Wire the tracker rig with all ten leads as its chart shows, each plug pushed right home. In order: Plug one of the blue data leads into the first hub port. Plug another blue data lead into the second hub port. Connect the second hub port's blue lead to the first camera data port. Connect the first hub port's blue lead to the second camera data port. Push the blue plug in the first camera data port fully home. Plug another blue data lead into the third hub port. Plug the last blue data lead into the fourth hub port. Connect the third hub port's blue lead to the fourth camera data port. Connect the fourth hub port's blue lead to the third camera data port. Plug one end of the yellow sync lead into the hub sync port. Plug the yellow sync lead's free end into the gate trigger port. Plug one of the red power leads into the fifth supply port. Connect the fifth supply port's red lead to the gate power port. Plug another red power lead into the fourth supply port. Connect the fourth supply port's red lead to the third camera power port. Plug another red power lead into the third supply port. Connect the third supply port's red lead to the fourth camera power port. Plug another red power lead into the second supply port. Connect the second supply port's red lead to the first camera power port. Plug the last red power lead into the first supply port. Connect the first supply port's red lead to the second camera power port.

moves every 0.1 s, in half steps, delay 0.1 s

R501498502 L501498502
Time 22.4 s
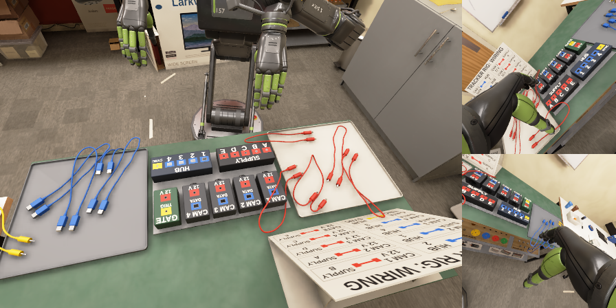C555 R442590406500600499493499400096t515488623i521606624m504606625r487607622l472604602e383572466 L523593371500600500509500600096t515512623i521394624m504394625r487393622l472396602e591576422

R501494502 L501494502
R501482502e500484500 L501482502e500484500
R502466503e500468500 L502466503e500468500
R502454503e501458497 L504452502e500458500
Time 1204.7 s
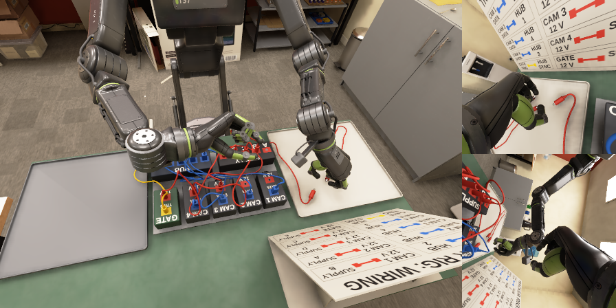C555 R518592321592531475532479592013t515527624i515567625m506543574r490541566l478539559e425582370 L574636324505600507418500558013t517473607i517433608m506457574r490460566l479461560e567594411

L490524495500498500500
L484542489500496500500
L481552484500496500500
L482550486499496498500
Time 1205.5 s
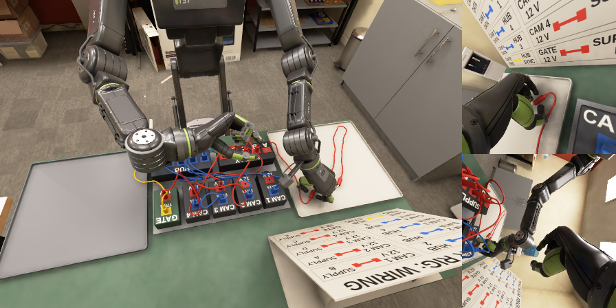C555 R518592321592531475532479592013t515527624i515567625m506543574r490541566l478539559e425582370 L569651319505600507416500555013t517473607i517433608m506457574r490460566l479461560e557595407

L499506503
hold
L499502503
hold
Li500499501
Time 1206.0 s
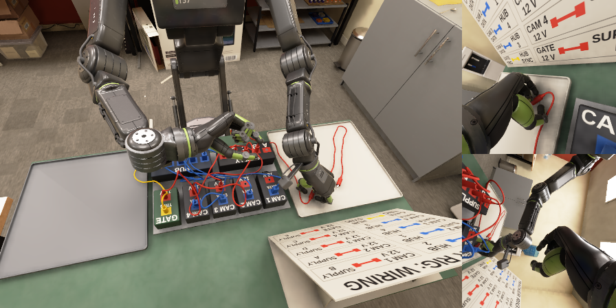C555 R518592321592531475532479592013t515527624i515567625m506543574r490541566l478539559e425582370 L569653319505600507416500555013t517474606i517434607m506457574r490460566l479461560e556595406

Lt500495500i500504501
hold
L499500503i500504501
Lt500497500i500505500
Li501505500
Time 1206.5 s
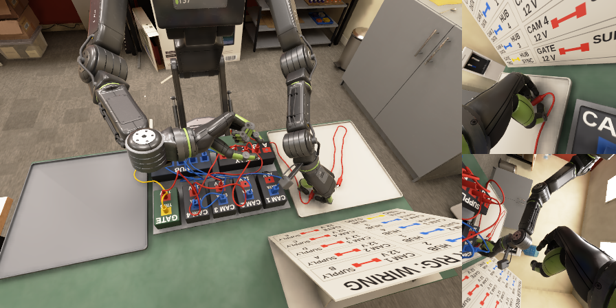C555 R518593321592531475532479592013t515527624i515567625m506543574r490541566l478539559e425582370 L570653319505600507416501555008t517469607i518436608m506457574r490460566l479461560e557595406

Lt500498500i501505500
Lt500503500i500505500
Li500505501
Li500505500
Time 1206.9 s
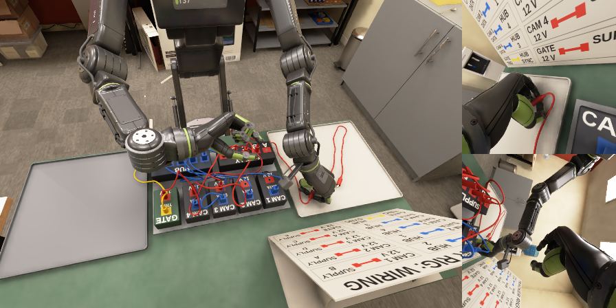C555 R518592321592531475532479592013t515527624i515567625m506543574r490541566l478539559e425582370 L569653319505600507416501555004t517468607i518441608m506457574r490460566l479461560e556595406

Lt500502500i500505500
Li501505500
Li500505500
Lt500497499i500502499l500500499
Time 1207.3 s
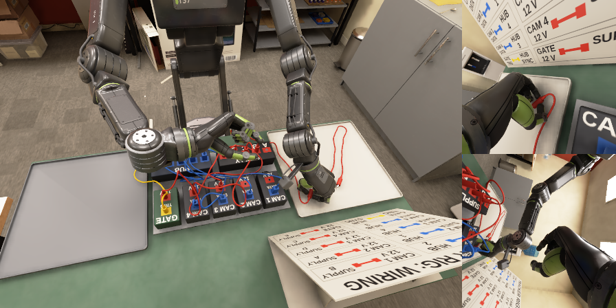C555 R518592321592531475532479592013t515527624i515567625m506543574r490541566l478539559e425582370 L569653319505600507416501555006t517471607i519445608m507457574r490460566l479461560e557595406

Lt501494498i501503497m500500497r500499498l500500498
Lt501493498i501504497r500500497l501500497
Lm500500497r500500497
Lm500500497r500500497l501499497
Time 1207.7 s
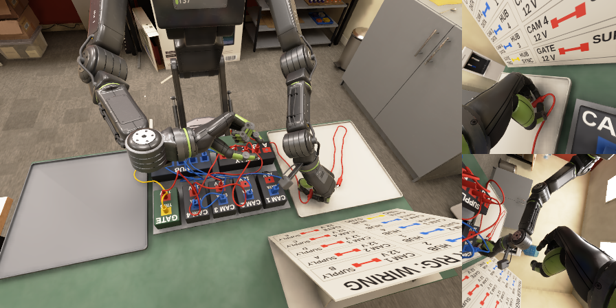C555 R518592321592531475532479592013t515527624i515567625m506543574r490541566l478539559e425582370 L569653319505600507416501555002t518468606i519445607m507456572r490460564l479461558e556595406

Lt500496498i501506498m500500497r500500497
Lm500500497r500500497l500500498
Lm500500497r500500497l500500498
L499500503
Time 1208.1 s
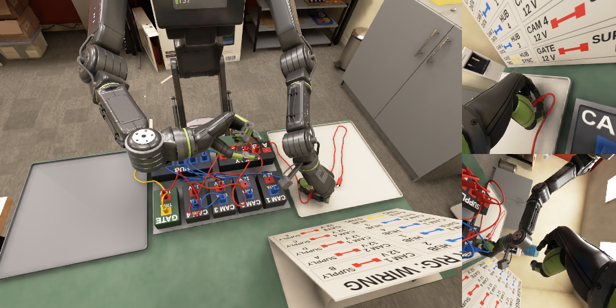C555 R518592321592531475532479592013t515527624i515567625m506543574r490541566l478539559e425582370 L569653319505600507416501555001t518467606i519444608m507456569r490460561l479460555e556595406

L499496503m500500497r500499497l500499498
L500492504500504500500
L500488504500512500500m500500497l500499498
L500486504500520500500
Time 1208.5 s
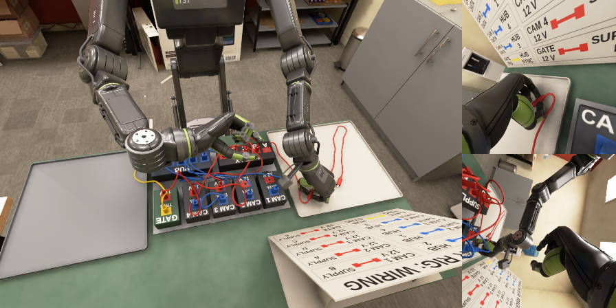C555 R518593321592531475532479592013t515527624i515567625m506543574r490541566l478539559e425582370 L569652319505600507418500557001t518467607i519444609m507456565r490459557l479460552e558596408

L501486502500528500500i501507496m500499498r500499499l500499499e530498514
L501490502500534500500
L503492501500536500500
L502496503501536502500r499499499
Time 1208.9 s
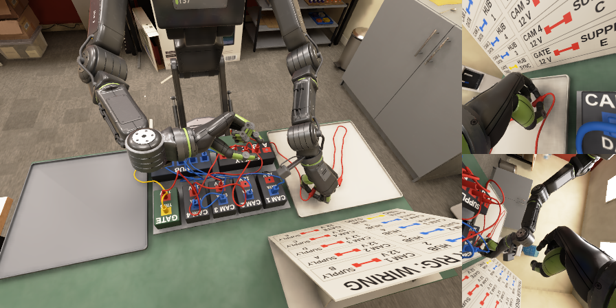C555 R518592321592531475532479592013t515527624i515567625m506543574r490541566l478539559e425582370 L570650319507600506432501574002t518467607i518444609m507455563r490458556l478459551e565596412

L501496502501534502500
L501496502500534500500
L501498502498536501500
L504500502498536501500
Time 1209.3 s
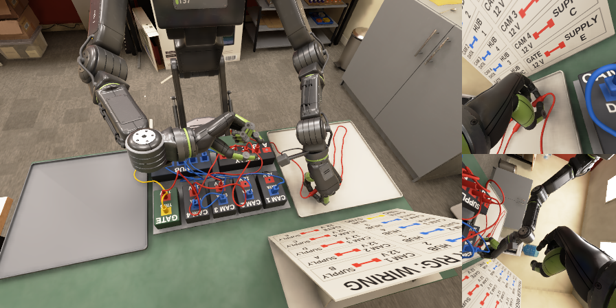C555 R518593321592531475532479592013t515527624i515567625m506543574r490541566l478539559e425582370 L570650319508600505451500587002t518467607i518444609m507455563r490458556l478459551e569596415

L503498501500536500500
L501496502500534500500
L501496502500534500500
L502498503500536500500
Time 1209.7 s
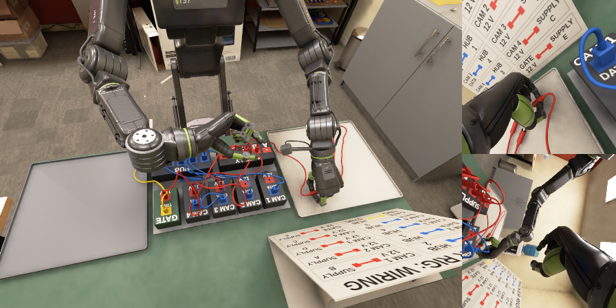C555 R518592321592531475532479592013t515527624i515567625m506543574r490541566l478539559e425582370 L571650319509600502480500598002t518467607i518444609m507455563r490458556l478459551e575594418

L501498502501536502500
L501498502501536502500
L501498502498536501500
L502496503498534501500
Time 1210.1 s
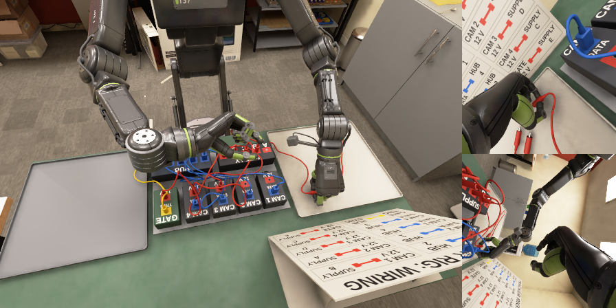C555 R518592321592531475532479592013t515527624i515567625m506543574r490541566l478539559e425582370 L571650319509600500504499600002t518467607i518444609m507455563r490458556l478459551e577593419

L502496503500534500500
L501498502500536500500
L501498502500536500500
L501496502500536500500
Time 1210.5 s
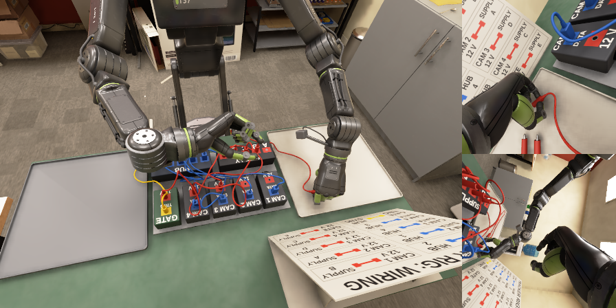C555 R518592321592531475532479592013t515527624i515567625m506543574r490541566l478539559e425582370 L572650319508600497530500595002t518467607i518444609m507455563r490458556l478459551e578590418

L499498503500536500500
L499500503500530500500
L499502503500524500500
L499506503500516500500
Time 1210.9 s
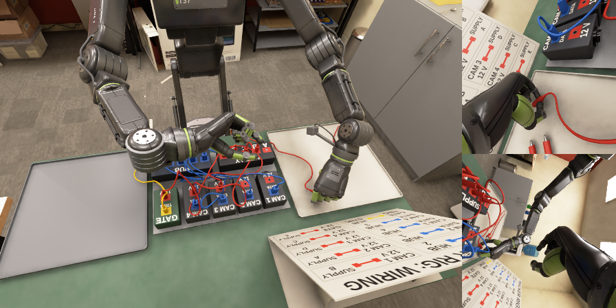C555 R518592321592531475532479592013t515527624i515567625m506543574r490541566l478539559e425582370 L573651319507600495555500584002t518467607i518444609m507455563r490458556l478459551e576588413

L498508501
L497508502
L498504504
L499504506
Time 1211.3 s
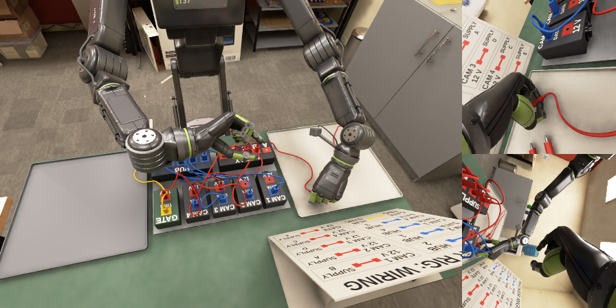C555 R518592321592531475532479592013t515527624i515567625m506543574r490541566l478539559e425582370 L573653319507600495559500581002t518467606i519444608m507455563r490458556l478459551e574588412

hold
hold
L498502504t500499499i501504498
Lt500500501i500500501
Lt500502500i500498500
